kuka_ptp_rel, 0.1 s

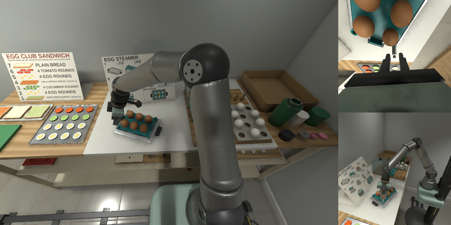R joints -10 32 38 101 2 40 -60, 425 406 94, -7 39 -92, -98 -18 -1, 24. Torso joints 478. Base. Head -2 49. Camera 10 147 626, 65 -3 -76, -4 -100 0

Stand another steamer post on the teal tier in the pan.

PTP_REL {A1 2.40, A2 -1.76, A3 0.60, A4 1.65, A5 0.95, A6 0.40, A7 -1.10}
